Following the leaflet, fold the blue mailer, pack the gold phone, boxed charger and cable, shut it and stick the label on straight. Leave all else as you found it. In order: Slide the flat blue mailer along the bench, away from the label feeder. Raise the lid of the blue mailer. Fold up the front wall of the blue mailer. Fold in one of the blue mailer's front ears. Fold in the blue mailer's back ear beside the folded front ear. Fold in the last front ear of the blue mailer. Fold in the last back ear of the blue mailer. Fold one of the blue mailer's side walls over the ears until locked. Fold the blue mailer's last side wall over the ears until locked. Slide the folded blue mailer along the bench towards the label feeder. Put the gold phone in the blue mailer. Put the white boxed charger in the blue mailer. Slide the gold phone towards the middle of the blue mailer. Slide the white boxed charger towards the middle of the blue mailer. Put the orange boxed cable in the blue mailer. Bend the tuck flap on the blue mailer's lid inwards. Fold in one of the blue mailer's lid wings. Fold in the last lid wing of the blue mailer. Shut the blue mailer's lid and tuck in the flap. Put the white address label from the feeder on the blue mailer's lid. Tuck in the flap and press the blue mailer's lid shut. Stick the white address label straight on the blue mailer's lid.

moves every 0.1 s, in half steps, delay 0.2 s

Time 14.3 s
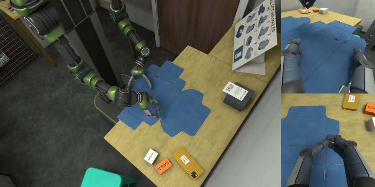C559 R493750366556575464446500416000t500496645i512504646m488504646e387721426 L465764418505534406400508498126t500575645i512426647m488426647e435717540

hold
hold
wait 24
R484490493474472494500
R467482486448442489500
R452478481429420485500
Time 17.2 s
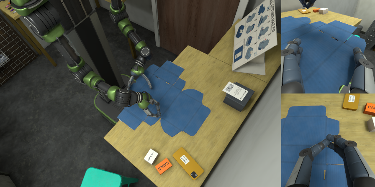C559 R493749366557573464448499415000t500496645i512504646m488504646e386721426 L465764418505534406400508498126t500575645i512426647m488426647e435717540

R448474479419410482500 L497500500
R448472479418406481500 L498510491500498500500
R449472478415404481500 L497520484499494498500
R449472475415404481500 L495524485498494489500
R449472475415404481500 L492522494498494476500
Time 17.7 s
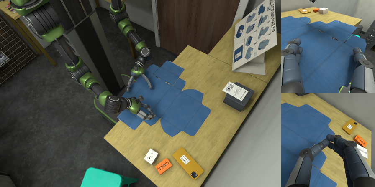C559 R484744361584548473498454411000t500496645i512504646m488504646e383721427 L464765417506534406400508497126t500575645i512426647m488426647e436718540

R448470476416404482500 L491518502497492463500
R449470475415404484500 L490518506498490454500
R449470475415406484500 L491518505497488453500
R460476471416406479500 L491516505495488454500
R497512460427412473500 L493514504495488460500
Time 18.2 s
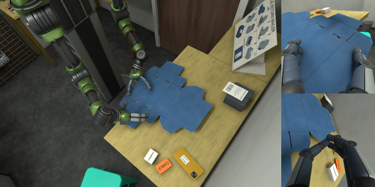C559 R474738356595531511533413462000t500496645i512504646m488504646e386720418 L463770416518530406405530491126t500575645i512426647m488426647e438717544

R540554445440418467500 L495510504495490467500
R565578441456428467500 L497508503497492479500
R572584443465438469500 L500504503498496489500
R572578449470446471500
R572560480476460478500
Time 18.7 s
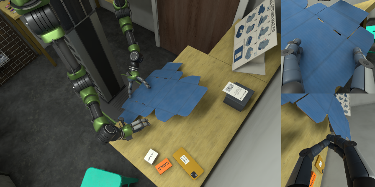C559 R480747347584523549519403514000t500496645i512504646m488504646e396713399 L463772416530523407414548484126t500575645i512426647m488426647e442716548

R578538517483474486500
R582520553491486492500
R587510570493492495500
R586508576495494497500
R586508576496494498500
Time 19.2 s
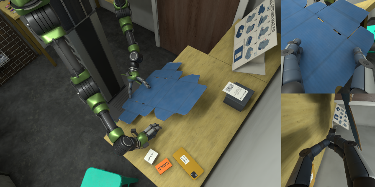C559 R495755350575520563504404527000t500496645i512504646m488504646e407705389 L463772417530522407414548484126t500575645i512426647m488426647e442716548

R569506559497494497500 L500496500502504509500
R543502537499496498500 L502490499504508523500
L504484499506512537500
L506482498505514546500t500499500
R490480516504498499500 L506482498505514549500
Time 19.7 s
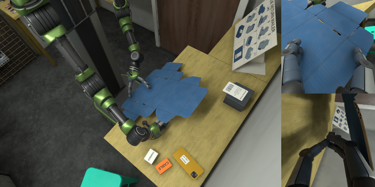C559 R507756360573521565502404529000t500496645i512504646m488504646e413704392 L463771417524526407409540488126t500575645i512426647m488426647e440716547

R473458533509494498500 L507484496502512548500
R456442551509490498500 L509492495502508543500t500501500
R443438559506486498500 L509502495502506533500
R434438564499484498500 L506510495501504523500
R430442566494484500500 Lm500502501
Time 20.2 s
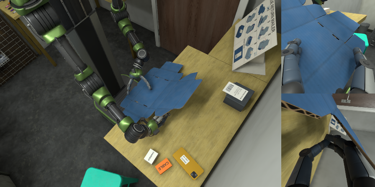C559 R502749366571517569500403525000t500496645i512504646m488504646e408709398 L464767416511533406401515494126t500575645i512426647m488425646e437717541

R424456568487484500500
R420476569479484500500 Lm500503501
R420498569469484500500
R423516566460484500500 L500506500501502507500m500504501
R433530560453484501500
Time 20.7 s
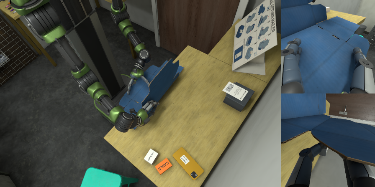C559 R487742379563525573497406535000t500496645i512504646m488504646e397716411 L464768416509533406401510494126t500576645i512426647m488425646e437718540

R446542554449484502500 Lm500504502
R461550544446484504500 Lm500504502
R476552536446484507500
R488552529445482510500 Lt500499500
R495552525445482510500 L497504500m500504502
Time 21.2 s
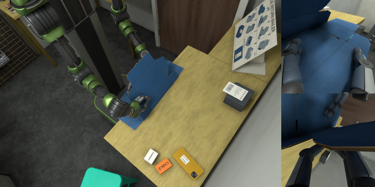C559 R477750389555550567493423563000t500496645i512505647m488504646e387720424 L465768416508533406400508495126t500576645i512426647m488425646e437718539

R499540517457486508500
R499526511473490505500 Lm500505502
hold
R497514505495498504500t500502499
hold
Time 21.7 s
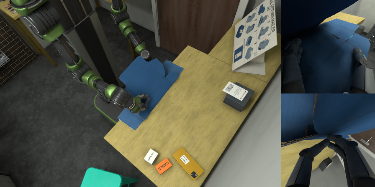C559 R477756391547569556490441580000t500496645i512507646m488505646e384721429 L464768416507533406400508495126t500575645i512426647m488425647e437718539

hold
hold
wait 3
R513494481 Lm500505501
R535470449
R560452417
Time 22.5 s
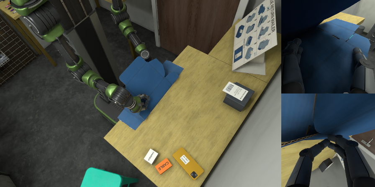C559 R477756391546570555491442581000t500496645i512507647m488505646e384721428 L464768416507533406400508495126t500575645i512426647m488426647e437718539

R577440397 Lt500500501
R546446387
R493452385 Lm500503502
R441460382
R414464384
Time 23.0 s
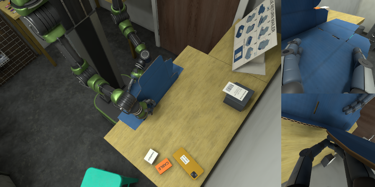C559 R487748375545570556491441581000t500496645i512505647m488505646e398717414 L465768416507534406400508495126t500576646i512426647m488428647e437718539

R423474408 Lm500502501
R451484442
R478492474 Lt500500499m500502501
hold
hold
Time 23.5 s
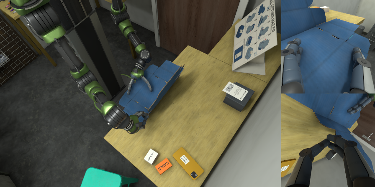C559 R474743356546569556491441581000t500496645i512505647m488505646e398715407 L464768416507534406400508495126t500575646i512426647m488427647e437718539

hold
Lm500502500
hold
hold
R500500500 Lm500501500
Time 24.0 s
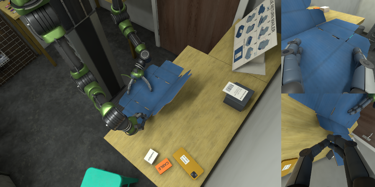C559 R474743356546570556491442581000t500496645i512505647m488505646e398715406 L464768416507534406400508495126t500575645i512426647m488427647e437718539

hold
Lm500501501
Lt500501500
hold
hold
hold
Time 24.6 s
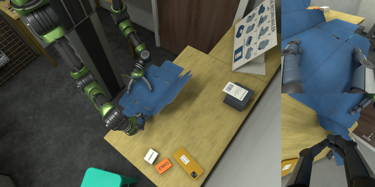C559 R474743355546570556491442581000t500496645i512505647m488505646e398715406 L464768416507534406400508495126t500575645i512426647m488426647e437718539

hold
Lm500501500
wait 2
R491496511518530490500t500501500i500498499m500499500 L503484500522492505500
R482492518535560483500t500487505i500512504m500513504 L511468498542480512500t500499500
R474488525551582477500t500460507i500539506m500539506 L527464498553466518500
R471486528559592476500t500441502i500563500m500563500 L543472500552454524500m500499500
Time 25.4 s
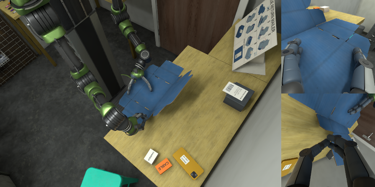C559 R474743356551566555495439579000t500495645i512506647m488505647e395716409 L465768416508538408400507494126t500576645i512426647m488427647e438718540

R471486530563594478500t500445496m500552497 L552484503550446528500
R472488532567594480500t500465493i500533493m500534493 L559490502549442529500t500501500
R475490532570592480500 L561494500549442529500
R476494534574590482500m500506498 L562496499549442529500
R476498536575588483500 L564496501549442529500
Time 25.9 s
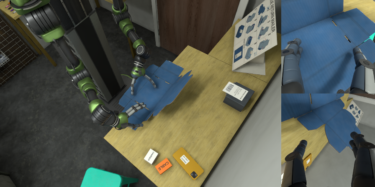C559 R470740361587538532523412542124t500428647i512570648m488570648e382721426 L474764416524570433406498465126t500575645i512426647m488426647e441719536

R477502538578588486500t500499500 L564496501549442529500
R479504537579586488500i500501500 L564496501549440529500
R482508537580584489500 L561500500548444528500
R484510537583584492500 L544508502535458520500
R484512537584582494500 L525516502
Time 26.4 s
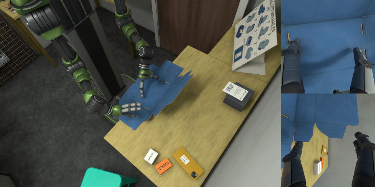C559 R466739367597522490520404479126t500425645i512574646m488574647e372721444 L487765416527591470427498431126t500576645i512426647m488426647e448721521

R486512536585580495500 L508520503510488505500
R486512536587578497500 L500516503
R487512534589576500500 L498510501
R488512532591574501500
R489512530592572503500 Lt500499500
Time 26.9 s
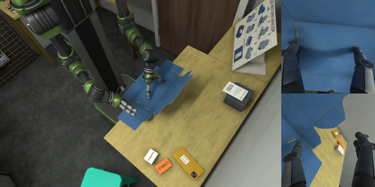C559 R463742372582535455490432427126t500425645i512574647m488574647e363718453 L491768417523596485438503421126t500576645i512426647m488426647e451721516

R489512530593570504500
R488512532593568504500
R484516540589562505500
R469534569565546505500
R456550596 Lm500501500
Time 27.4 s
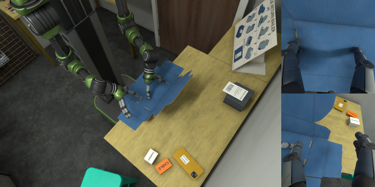C559 R461745378557567453450483415126t500425645i512574647m488574647e362718451 L491768417523596485438503421126t500575645i512426647m488425647e451721516

R459546585
R472528556
hold
Lt500499501
hold
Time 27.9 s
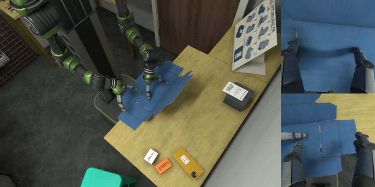C559 R454752392549578461438500422126t500425645i512574647m488574647e352715457 L491768417523596485438503421126t500575645i512426647m488426646e451721516

hold
Lm500501501
L502502499 B499500500
L505502496 B497500500
L509502492 B494500500
